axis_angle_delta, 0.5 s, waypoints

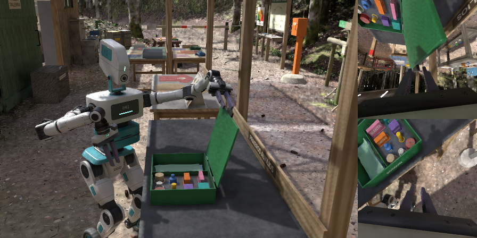R 471 -307 167, 17 20 -97, 8 -98 -19, 24. L 759 203 412, 76 -47 -44, 44 88 -17, 35. Base. Camera 1734 -1109 903, -67 66 -33, 70 71 1

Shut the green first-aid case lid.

right position: 0.0 0.0 0.0
left position: 2.6 -1.5 -1.5; rotation: -0.09 -0.72 0.68 0.6; gripper: 2.6
base: 0.0 0.0 0.0
